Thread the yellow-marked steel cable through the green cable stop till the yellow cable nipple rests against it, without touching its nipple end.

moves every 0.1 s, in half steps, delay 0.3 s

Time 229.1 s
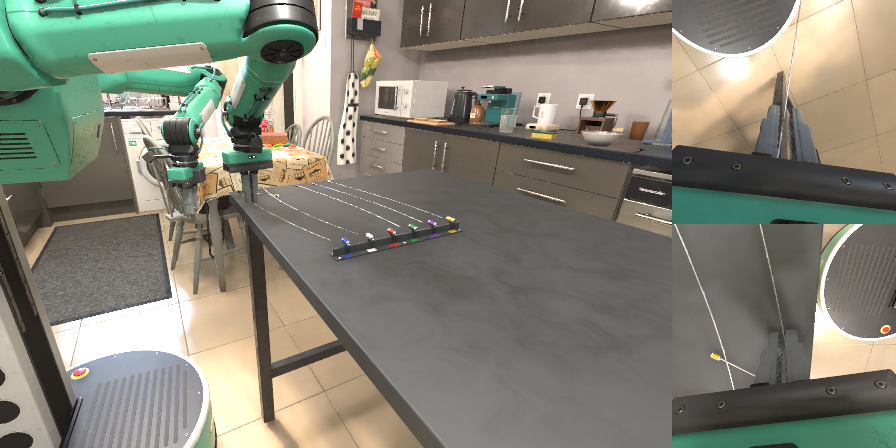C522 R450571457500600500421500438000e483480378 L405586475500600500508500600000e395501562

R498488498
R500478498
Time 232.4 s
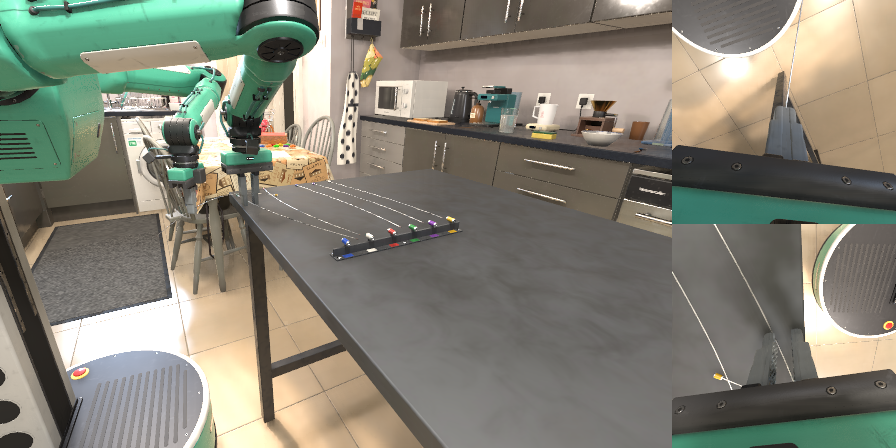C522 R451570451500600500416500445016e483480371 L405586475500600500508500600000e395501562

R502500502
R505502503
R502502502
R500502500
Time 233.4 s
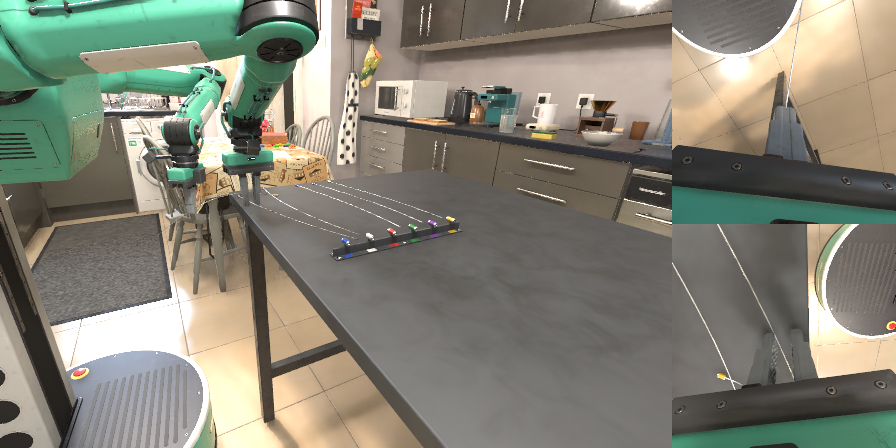C522 R452570452501600501416501445014e483480371 L405586475500600500508500600000e395501562

hold
R496498499
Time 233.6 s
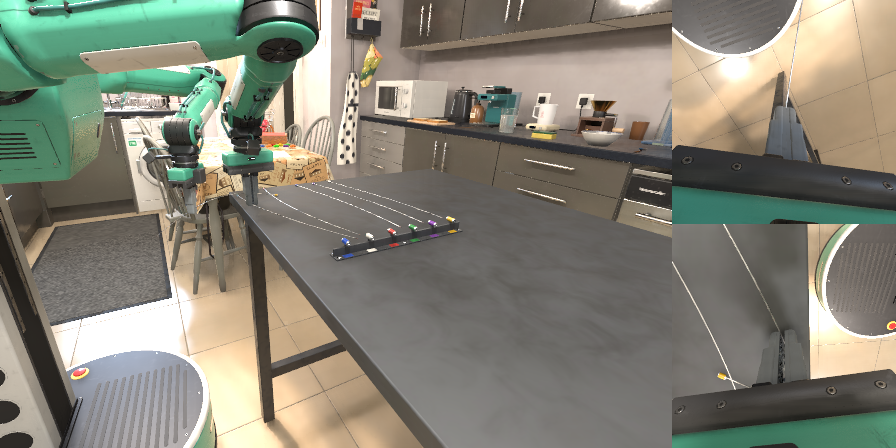C522 R452570452501600501416501445000e483480371 L405586475500600500508500600000e395501562

R494494501
R489492504500500502500e506554489
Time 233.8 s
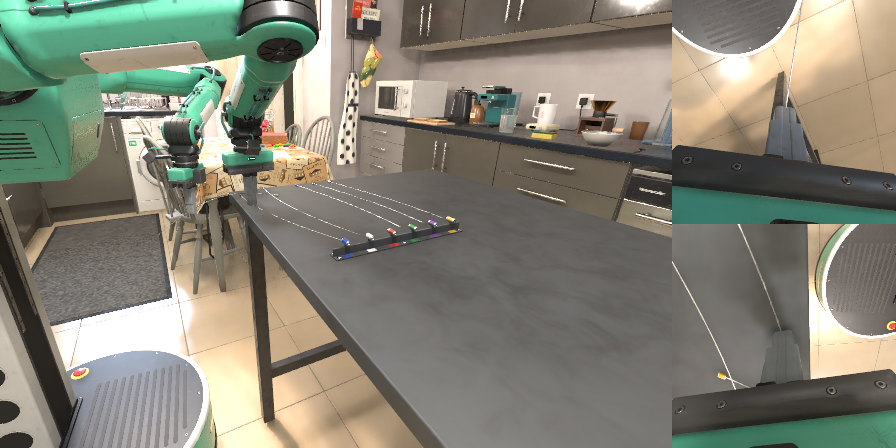C522 R452570452501600501416501445000e483480371 L405586475500600500508500600000e395501562

R486494502e510610474
R491502497e502610477
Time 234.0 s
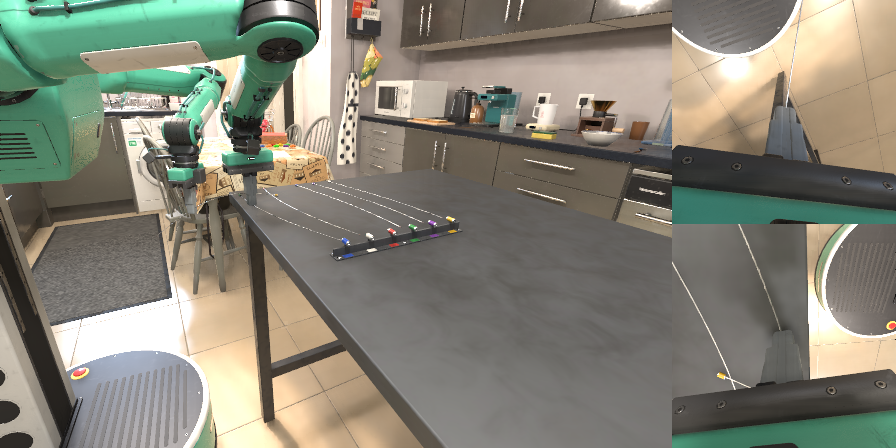C522 R452570452501600500416501445000e483480372 L405586475500600500508500600000e395501562

R496506499500500498516e498576490
Re498538498
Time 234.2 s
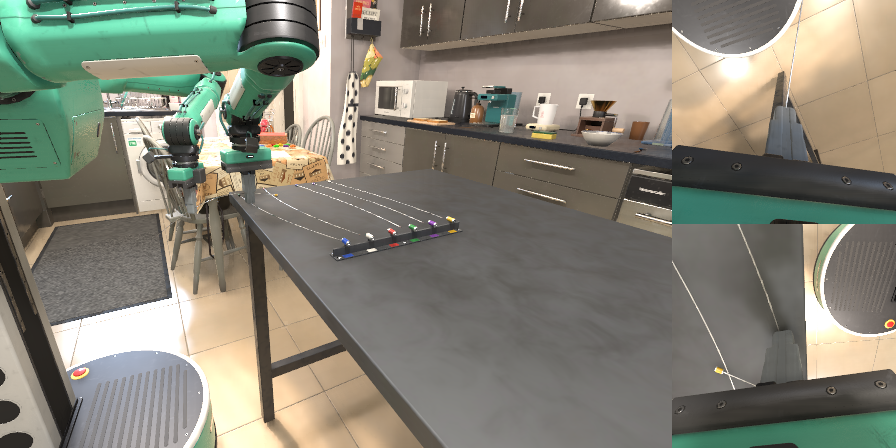C522 R450569453500600501416500445000e484491369 L405586476500600499508501600000e395501562

R496500499
R498498498
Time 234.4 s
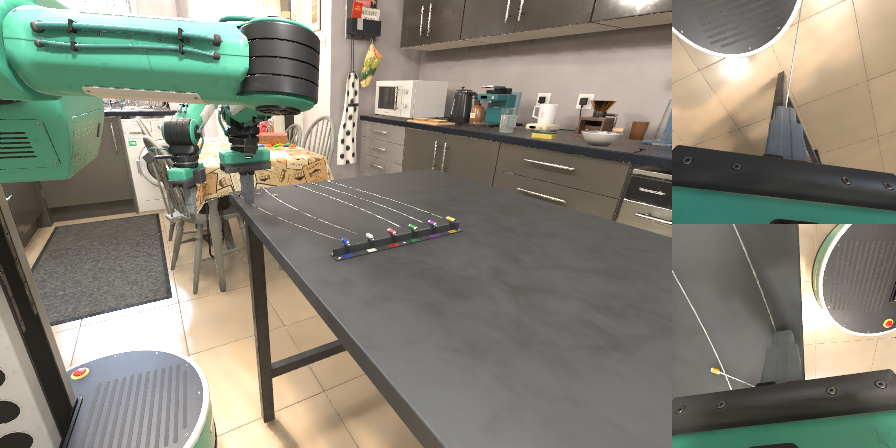C522 R450570453500600501416500445002e484500367 L405586475500600500508500600000e395501562

hold
hold
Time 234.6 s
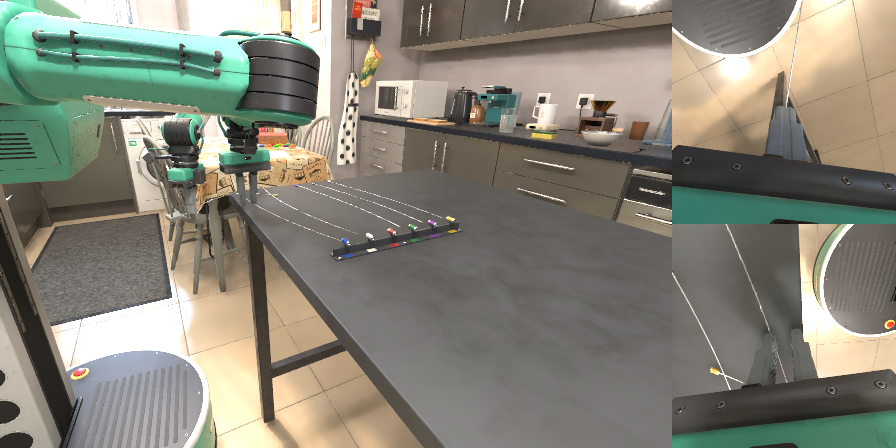C522 R450570453501600500416501445016e484501367 L405586475500600500508501600000e395501562

hold
hold
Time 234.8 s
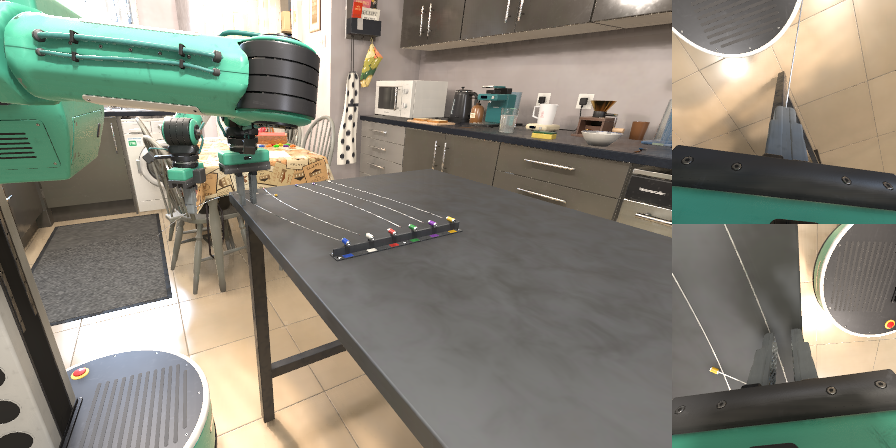C522 R450570453501600500416501445016e484501367 L405586475500600500508500600000e395501562

hold
hold
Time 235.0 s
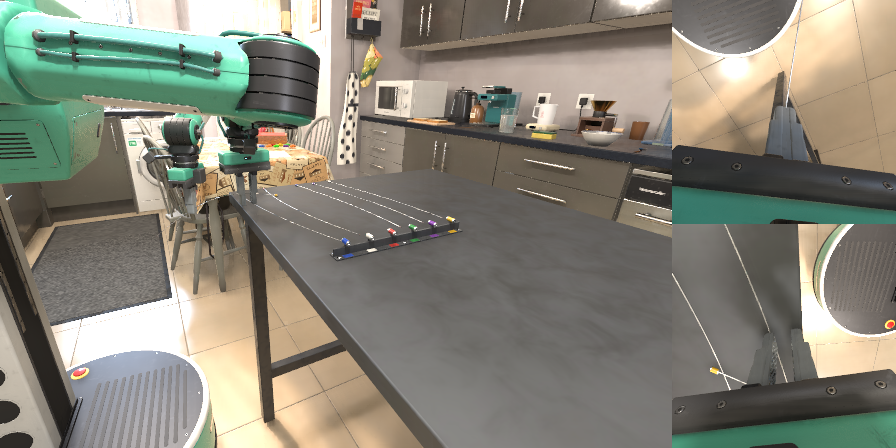C522 R450570453501600500416501445016e484501367 L405586475500600500508500600000e395501562

hold
R500492498 L496486499503500504500
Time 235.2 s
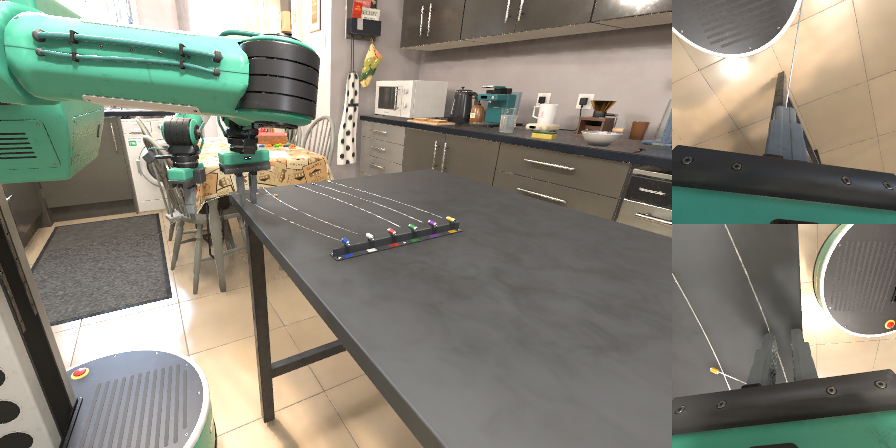C522 R450570453501600500416501445016e484501367 L405586475500600500508500600000e395501562

R503484495500498500500 L492472499504500510500
R512472488500496500500 L490452500503500518500
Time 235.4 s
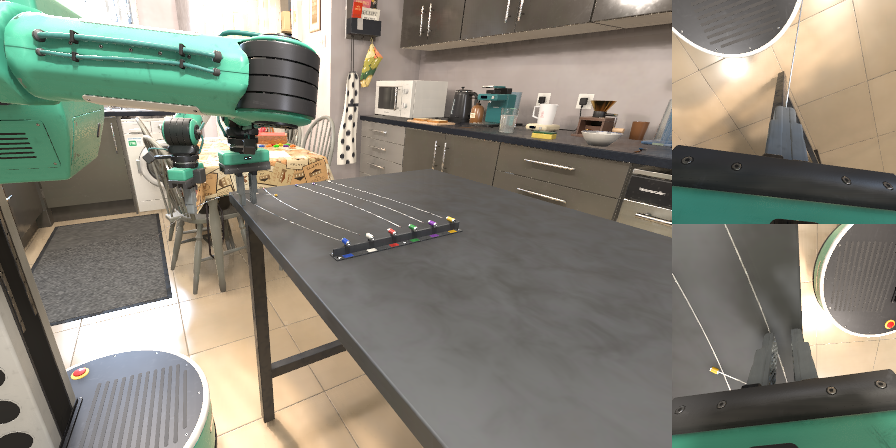C522 R450570453501600500416501445016e484501367 L405586475500600500508500600000e395501562

R525462479500494500500 L490432500502500524500
R541456467500494500500 L492416499503500528500
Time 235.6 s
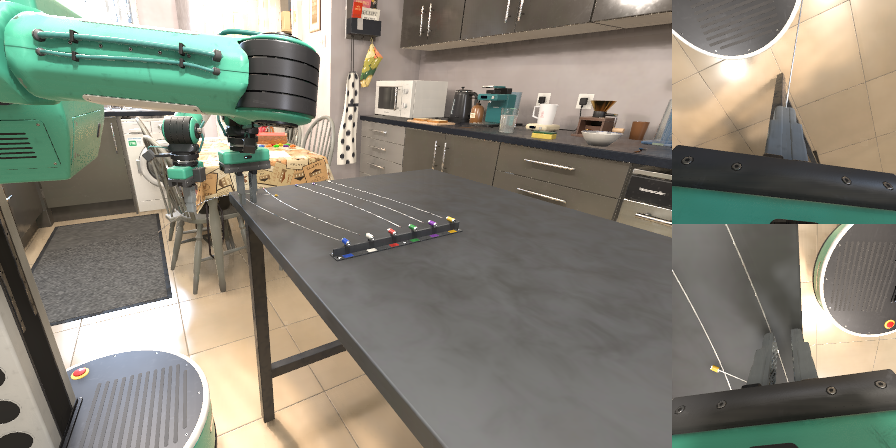C522 R450568452500600500417501444016e484501367 L404583476496600501508499600000e396499562

R553454456500494500500 L500406498503500532500e509436492
R569452443500494500500 L515402495504498534500
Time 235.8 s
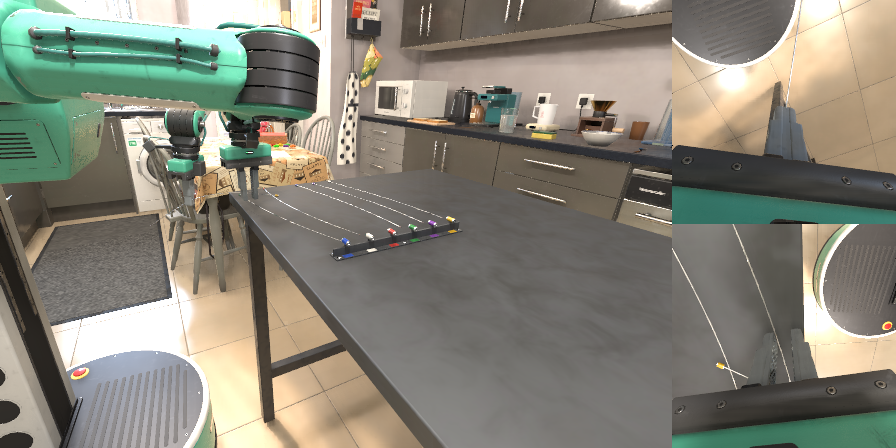C522 R453564450500600500418500443016e484498363 L404576476487599502508500600000e396494562

R584452433500494500500 L528402487503494532500
R595454425500494500500 L541406468501484530500
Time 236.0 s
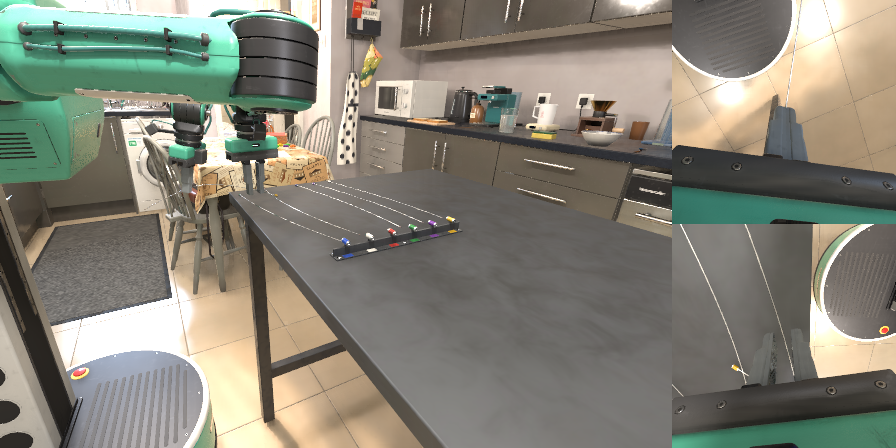C522 R459559446500600500419501441016e484495356 L403565476476597502508500600000e397487561

R602452419500496500503 L550410451499474529500
R605456417e476478421 L551418432499462520500e541468456
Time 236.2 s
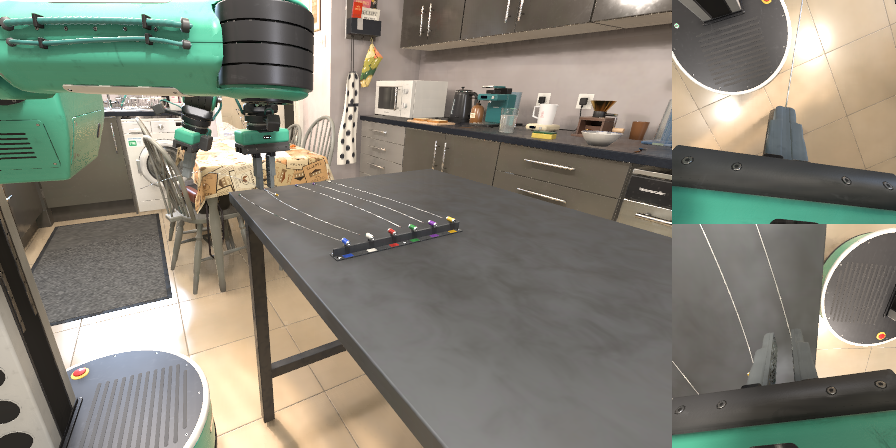C522 R468554438500600500421501439016e483492346 L407554474464593503506499600000e399481559

R605460417 L549430418498450513500e537468455
R603468417 L553448408499440506500e534476460
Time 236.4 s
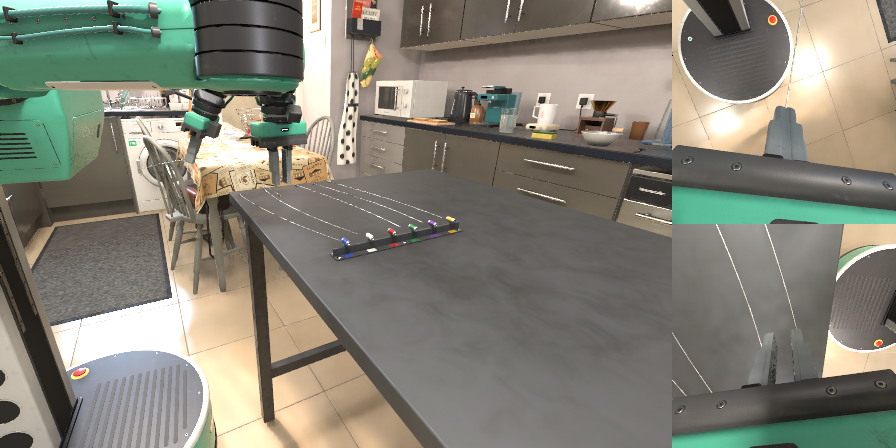C522 R480549430500600501422501437016e480490336 L412544469454589498496500600000e403478554

R604480419 L562466404498432502500e532482460
R606490419 L575482408498428500500
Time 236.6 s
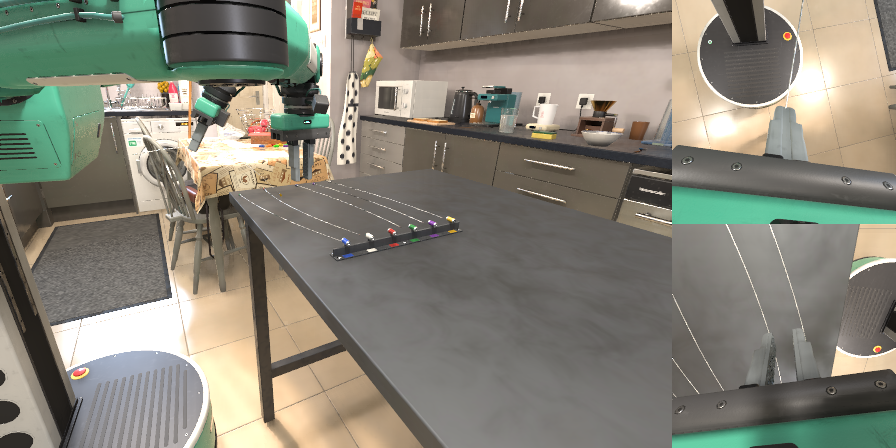C522 R492545420500600501422500437019e477488328 L418536460451586489478500598000e407473550

R606496419 L588494420500426498500
R604500419 L599500436500426498500
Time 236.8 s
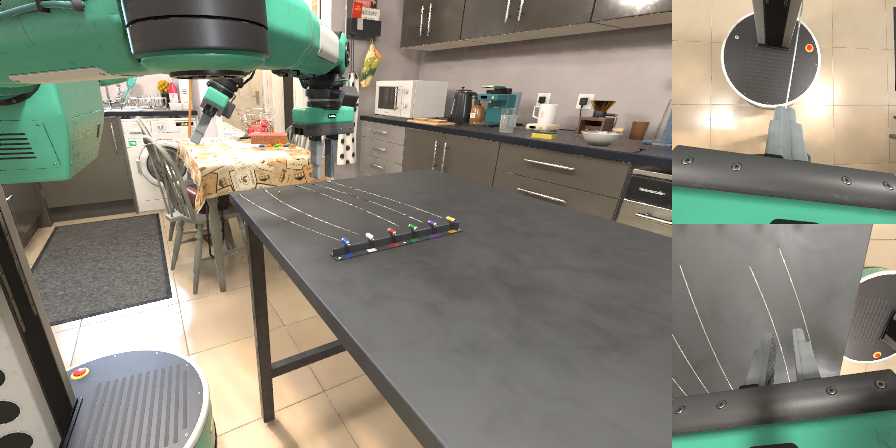C522 R504542411500600501422501437019e475487322 L425532449454586477454499589000e411471545

R600500422 L605502451498428498500e516486473
R591498429 L610502467498428498500
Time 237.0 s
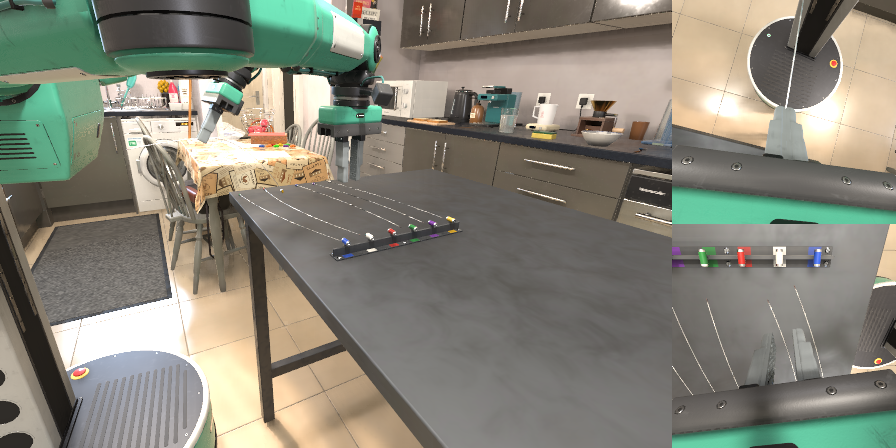C522 R516542402500600501422500437019e473488318 L435531440462586466431499573000e414469541

R581498439 L614500480500426498500
R566498450 L619500496500426498500
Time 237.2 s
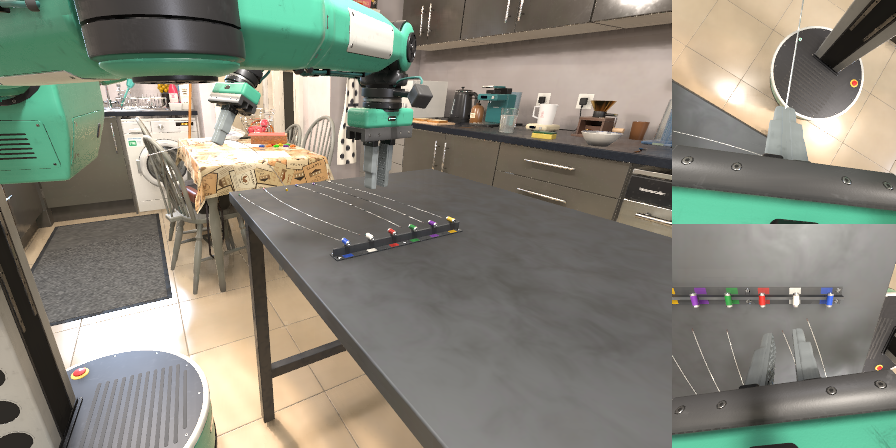C522 R528542393500600501422500437019e472489317 L447532434473586456414499552000e416468538

R552498461 L621502509500426498500e508472474
R538498473 L621512522502426498500
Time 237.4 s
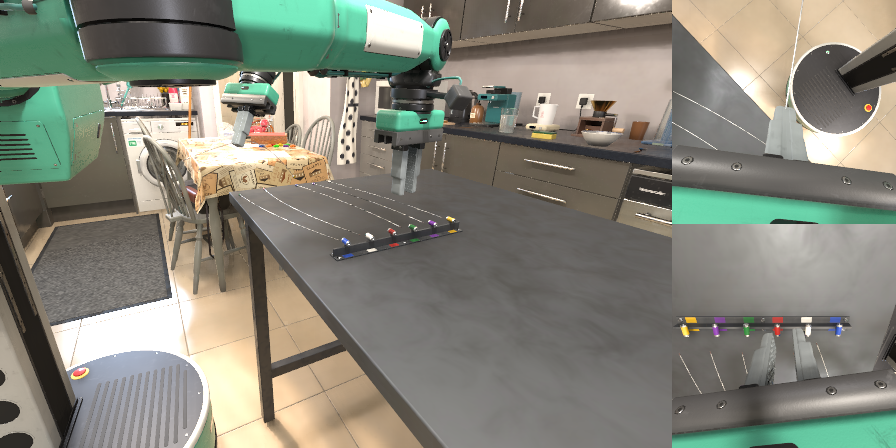C522 R537542385500600501422500437019e472489317 L459532431485586451404499526000e417465535

R524498484 L619524530501428496500
R509498492 L608544536499436496500
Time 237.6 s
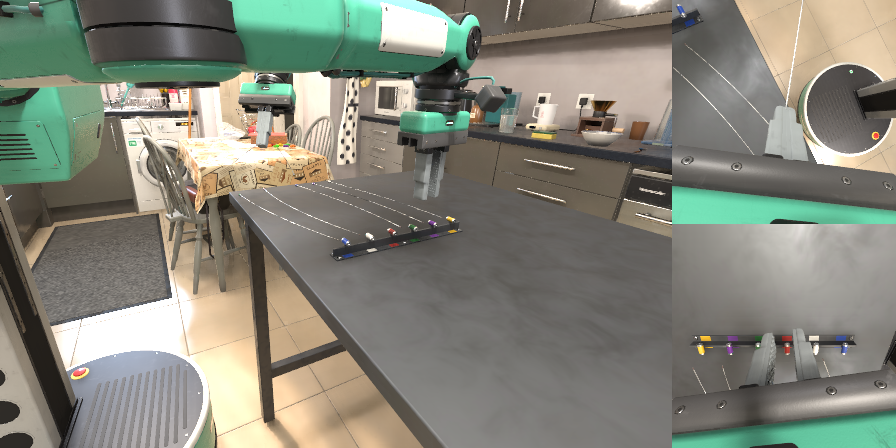C522 R545542380500600501422501437019e473489318 L476532433503586449400499492000e418462532

R500498500 L596560538500444498500e523504459
R498498502 L583568524502454498500
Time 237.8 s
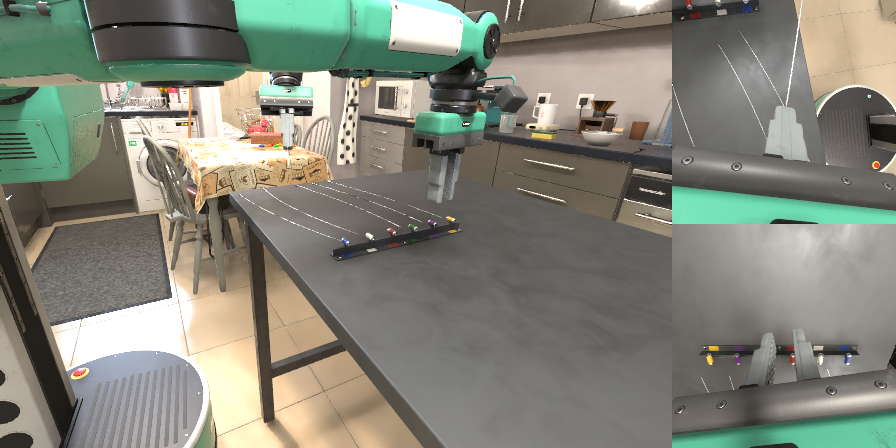C522 R547542378500600501422501437019e473489319 L486534435514586451404499472000e419460529

L570570508502466498500
L550576497502480498500
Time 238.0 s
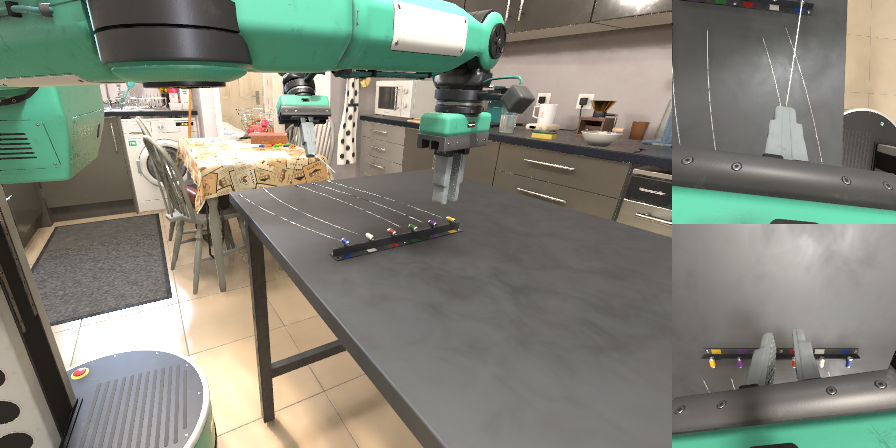C522 R547542378500600501422501437019e473489319 L497541439524586454412499452000e421460525

L531578493502490498500
L517574493
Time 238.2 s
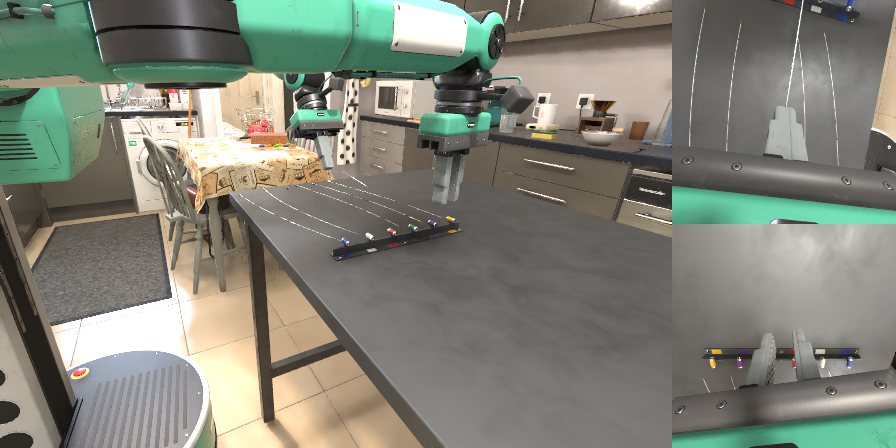C522 R547542378501600501422501437019e474489319 L505548439530586458419499441000e425462519

L509566492500498498500
L503550495
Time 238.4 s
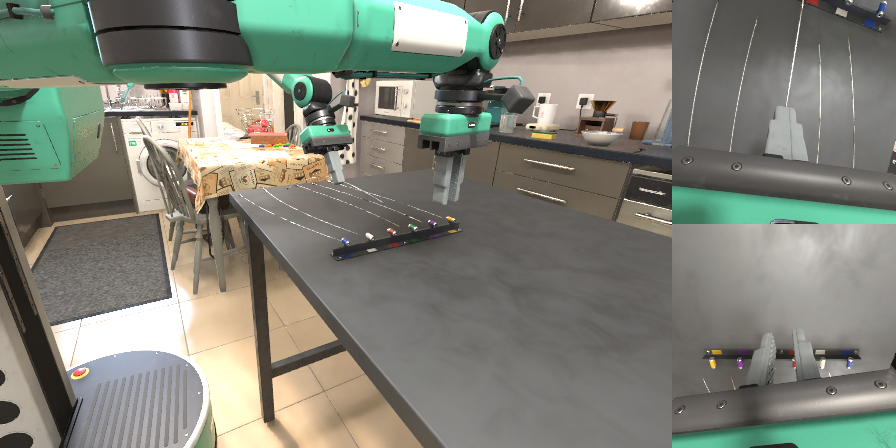C522 R547542378501600501422501437019e474489319 L510559438532586460422500438000e428468515

L499530496500500500520e510524486
L498514498
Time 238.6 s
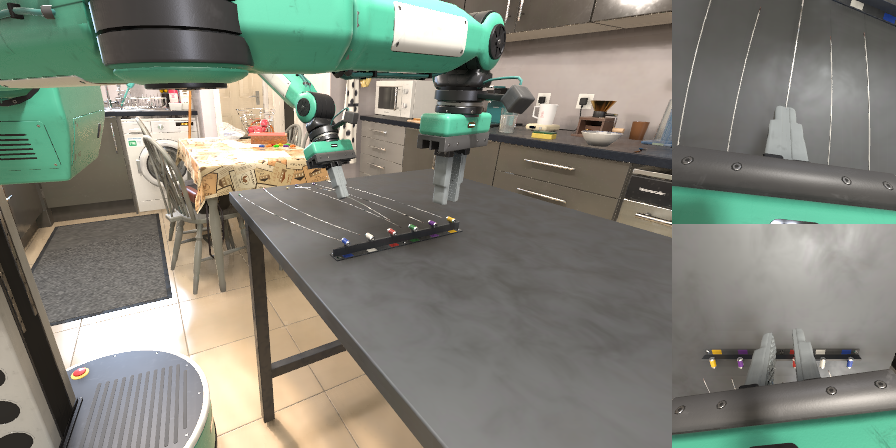C522 R547542378501600501422501437019e474489319 L511565437532586460422500437000e430473513

hold
hold
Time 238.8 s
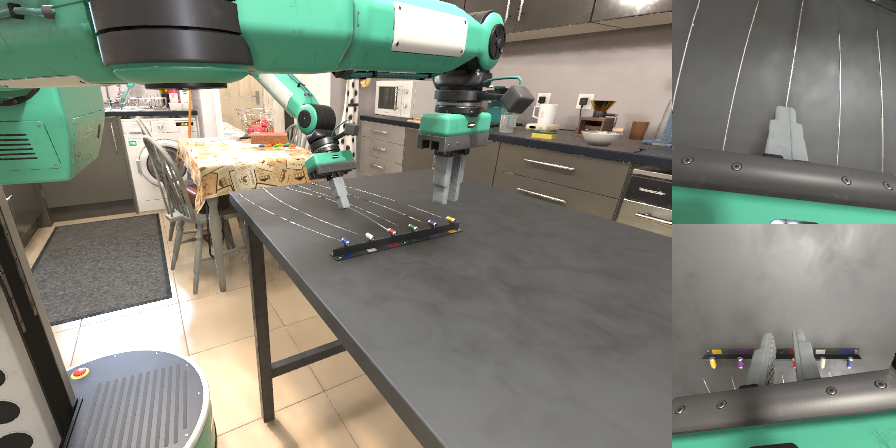C522 R547542378501600501422501437019e473489319 L511568437532586460422500437012e431475512

hold
hold
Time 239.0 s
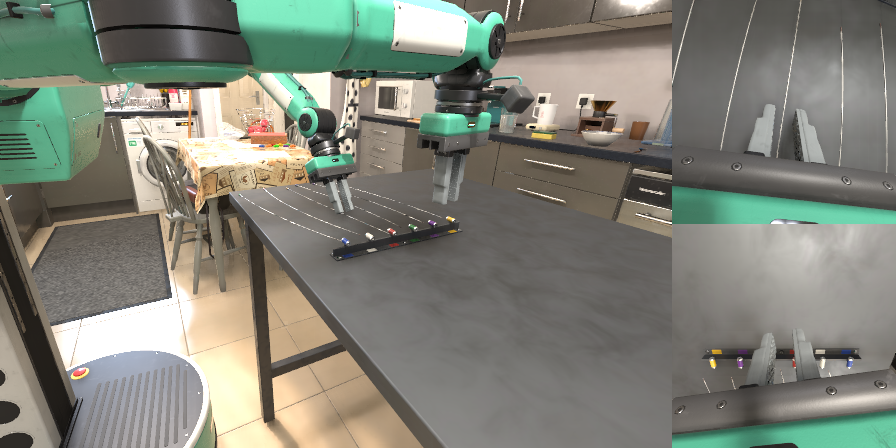C522 R547542378501600501422501437019e473489319 L511569437532586460422500437020e431475511

hold
hold
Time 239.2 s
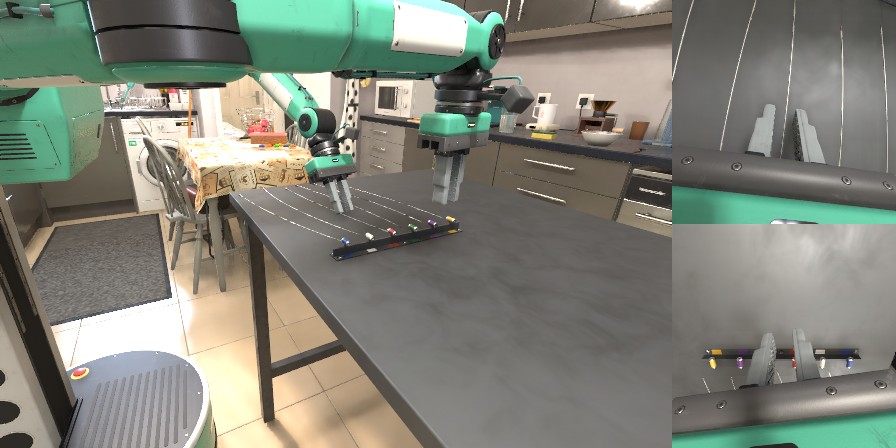C522 R547542378501600501422501437019e473489319 L511569437532586460422500437020e431475511

R497496505 L497496505
hold
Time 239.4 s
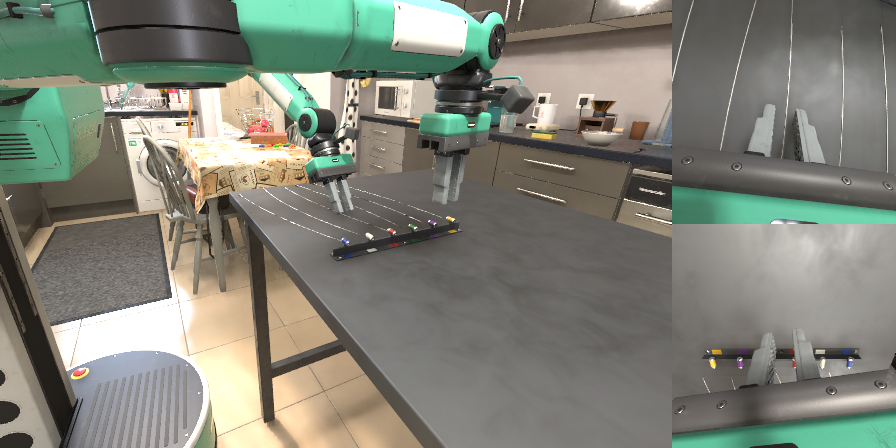C522 R547542378501600501422501437019e473489319 L511569437532586460422500437020e431475511

R496496503 L496498503
hold
hold
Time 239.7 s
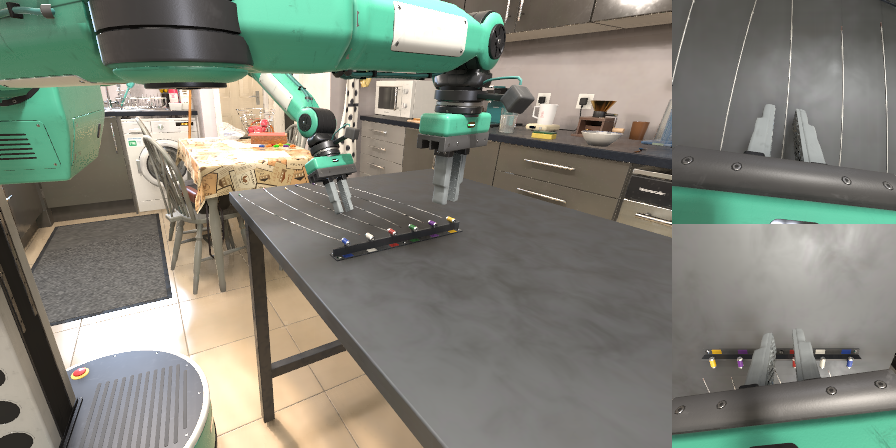C522 R547542378501600501422501437019e474489319 L511569437532586460422500437020e431475512

L498482500
R494498503 L496462503
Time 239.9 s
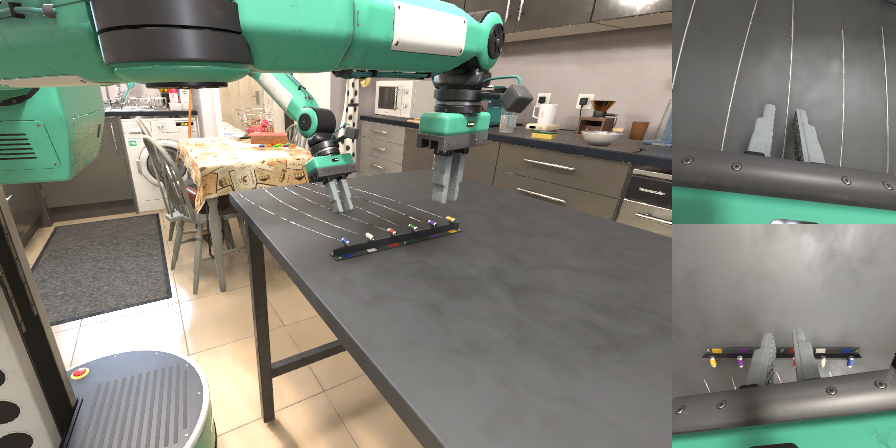C522 R547542378501600501422501437019e474489319 L511569437532586460422500437020e431475512

R489504516498500502500 L491436508
R481512532498498502500 L486418515
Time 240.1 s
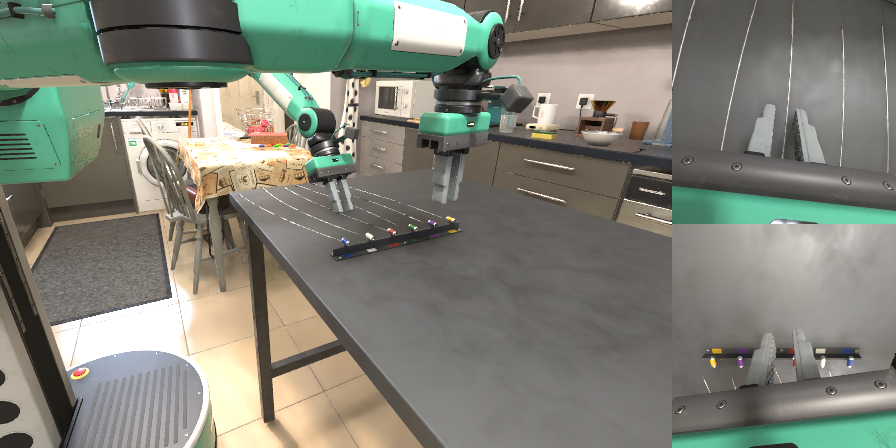C522 R547542378501600501422501437019e474489319 L511568437532586460422500437020e431475512

R469524558500496500500e510504523 L477408530
R459534578500494500500 L467406546e461442545
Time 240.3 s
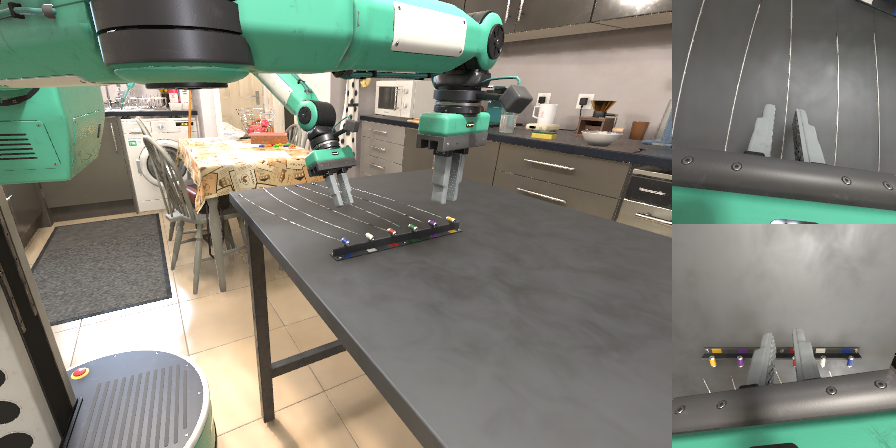C522 R546543380500600500422500437019e474490320 L511561438532586460422500437020e429470514

R453540589500494500500 L461406555
R451546592500494500500 L456414562
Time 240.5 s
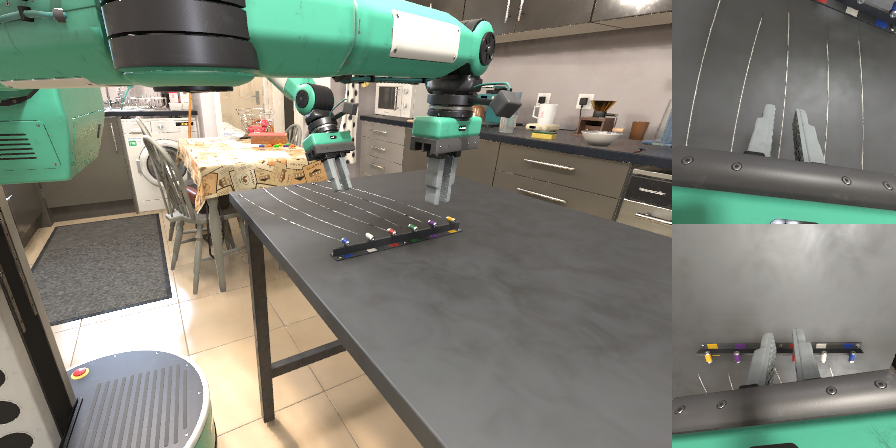C522 R543546385499600500423500436019e475490321 L509551441532586460422500437020e426464518

R451548592500494500500 L454438563500500500500
R453546589500494500500 L456462562
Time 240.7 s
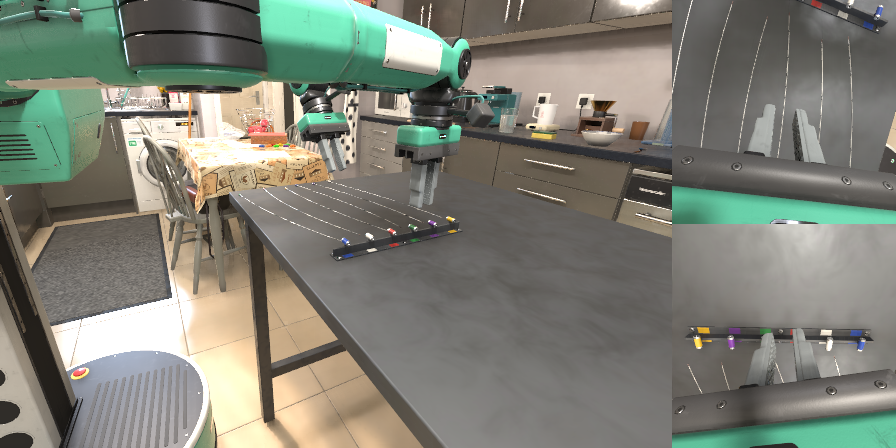C522 R538550395499600500424500434019e477491325 L505541447533586460422500437020e420456524

R460544574500494500500 L457482558
R471540554500494500500 L461494554e463496543
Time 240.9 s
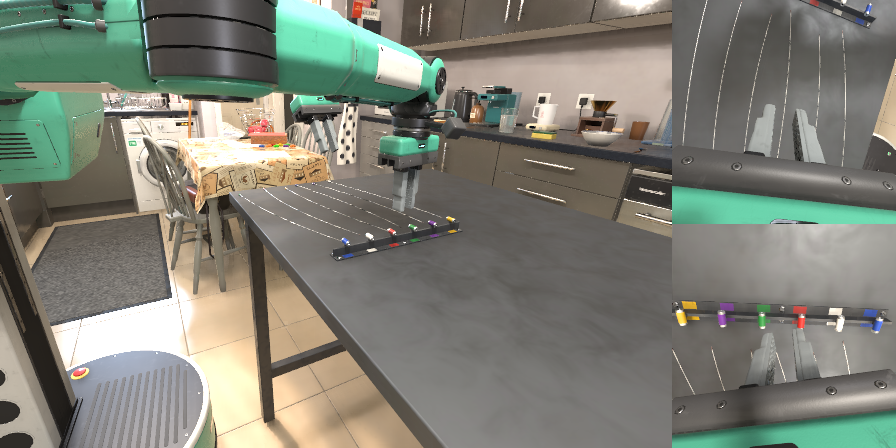C522 R533556405499600500426499433019e479493330 L500534454533586460422500437020e414452531

R483528529502496500500 L470498540
R492518512502496500500 L480498526
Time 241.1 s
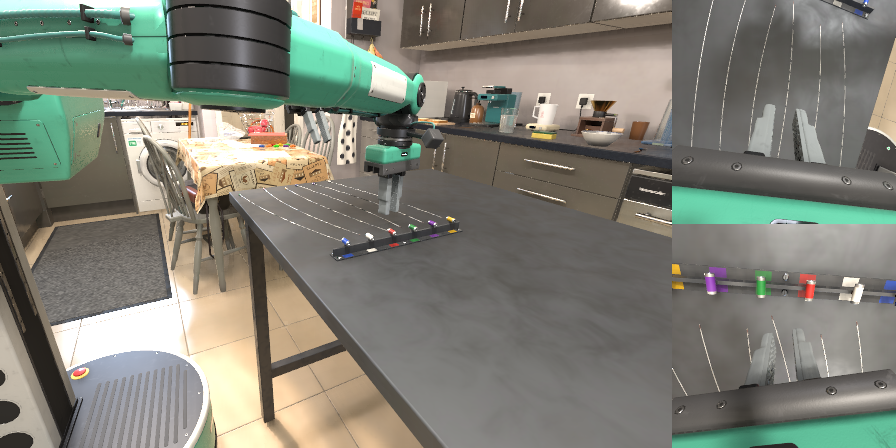C522 R528562415499600499428499431019e480496335 L494531462533586460422500437020e409451537

L488500512
R498500500
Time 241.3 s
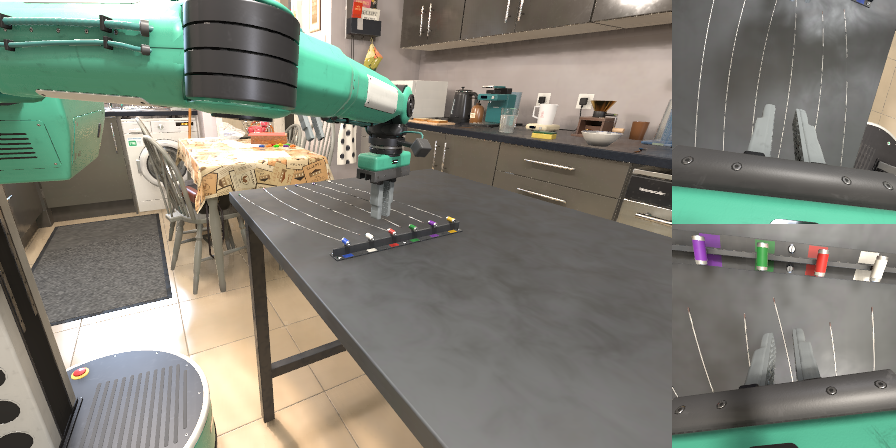C522 R527565418499600500429499430019e481497337 L492531465533585460422500437020e405450540

L498498500
hold
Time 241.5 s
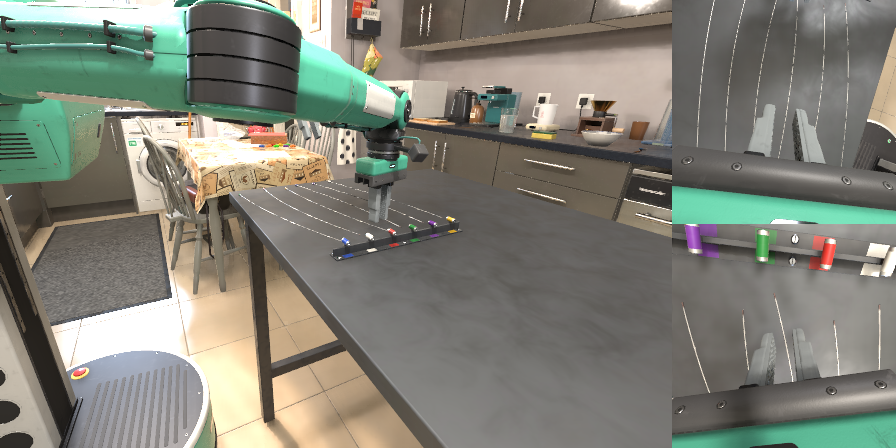C522 R527566418499600500430499429019e481498338 L491531467533586460422500437020e404450542

hold
R498502500500502498500
R498506500
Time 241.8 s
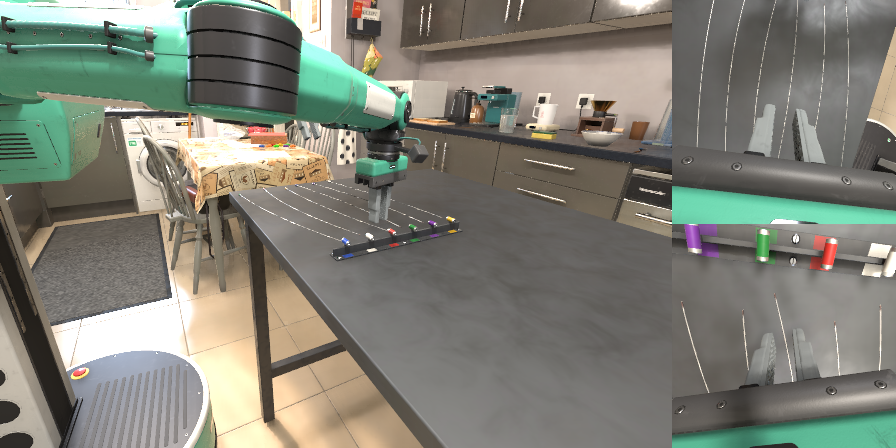C522 R527566418499600500430499429019e481498338 L491531467533586460422500437020e404450542

R500508498
R500508500
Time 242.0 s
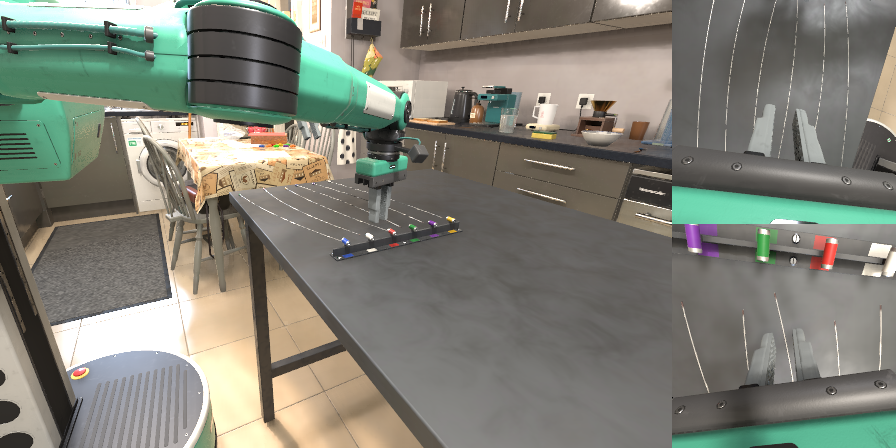C522 R527566418500600500429500429019e481498338 L491531467533586460422500437020e404450542

R498510500
R496508501
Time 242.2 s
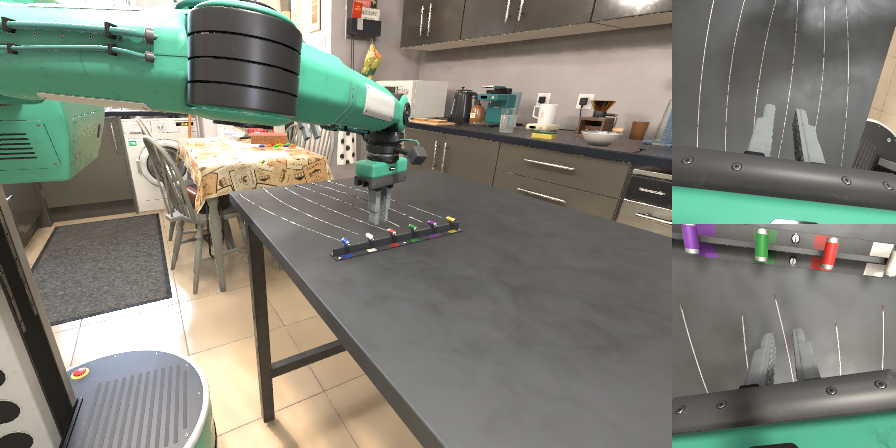C522 R527568418500600500429500430019e481499338 L491531467533586460422500437020e404450542

R498506500
R498504500
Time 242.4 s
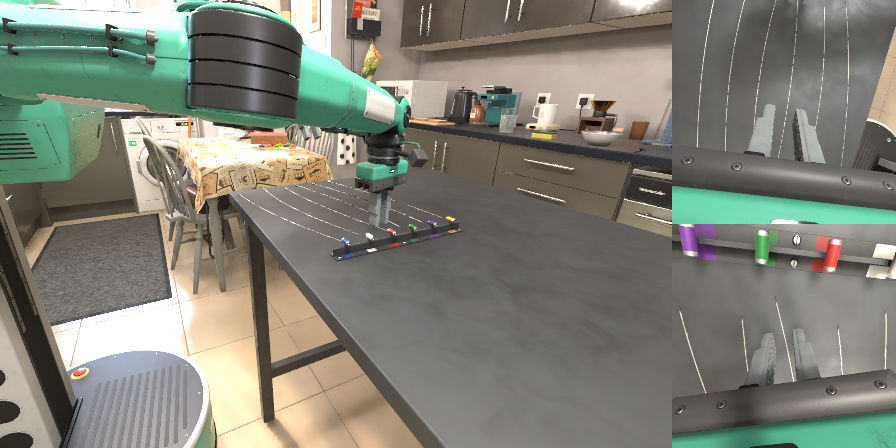C522 R527569418500600500429500430019e481499338 L491531467532586460422500437020e404450542

R498504500
R498504500
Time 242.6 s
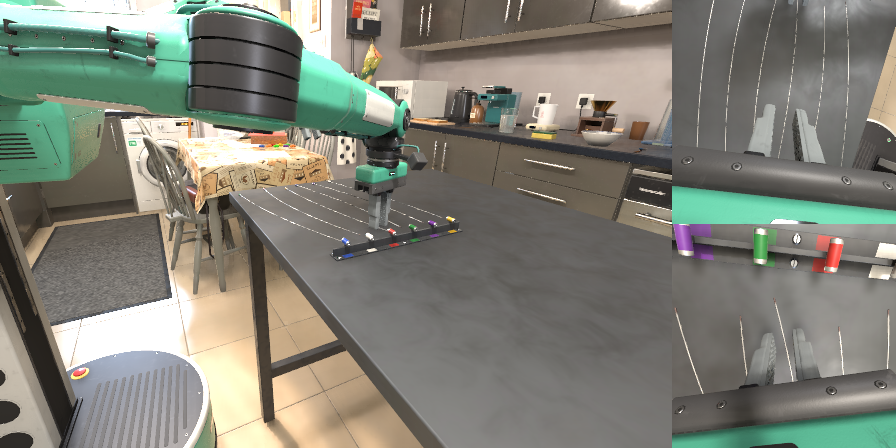C522 R527570418500600500429500430019e481500338 L491531467532586460422500437020e404450542

R498498500
hold
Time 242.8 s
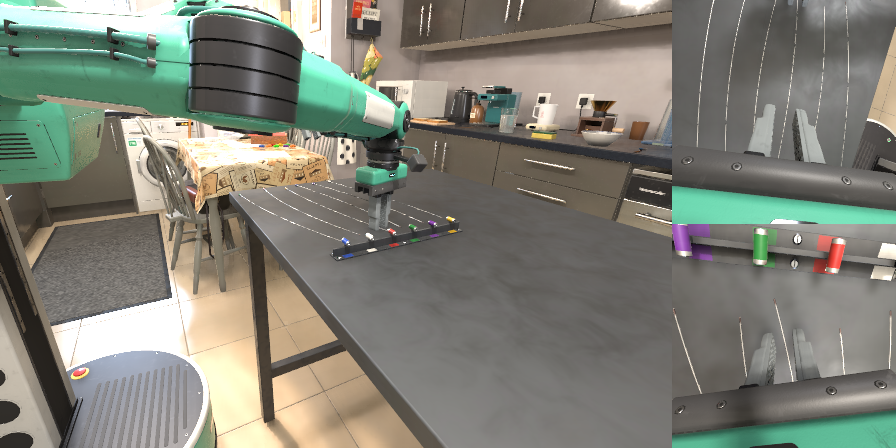C522 R527570418500600500429500430019e481500338 L491531467533586460422500437020e404450542

hold
hold
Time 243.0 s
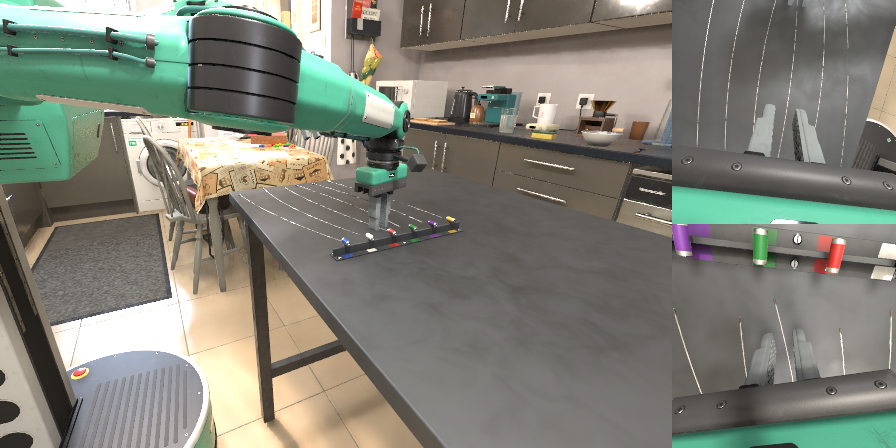C522 R527570418500600500429500430019e481500338 L491531467533586460422500437020e404450542

hold
hold
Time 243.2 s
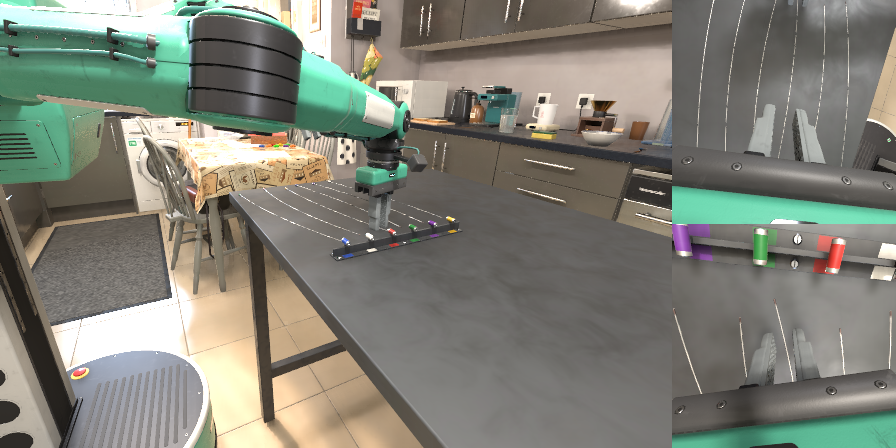C522 R527570418500600500429500430019e481500338 L491531467533586460422500437020e404450542

R498498500500500500481
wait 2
R496498501
hold
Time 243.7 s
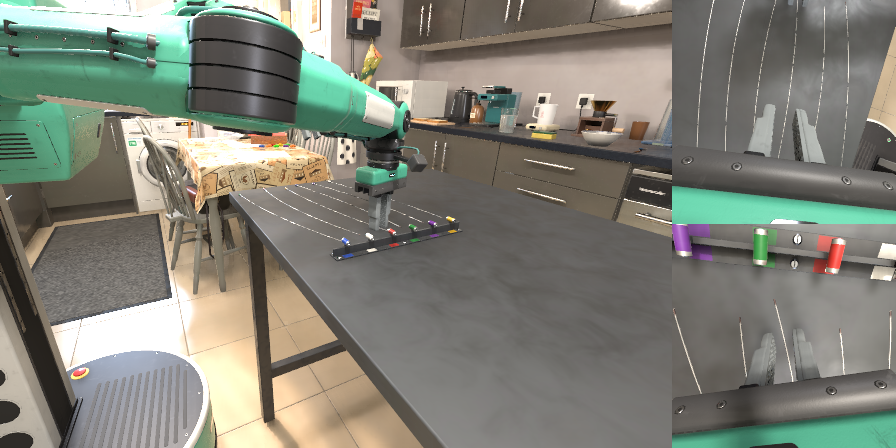C522 R527570418500600500429500430001e481500338 L491531467533586460422500437020e404450542

R500490500500502498500
R502480500500504498500
